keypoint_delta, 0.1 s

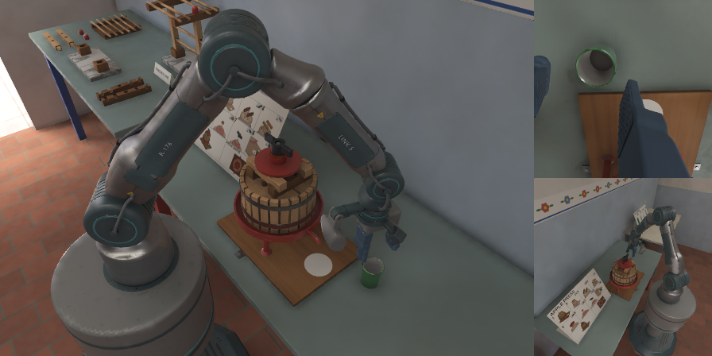R 215 770 591, 0 100 0, -94 0 -34, 68. Base. Camera 904, -1 66 75, 100 2 0

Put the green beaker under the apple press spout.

R502516501 B500500500
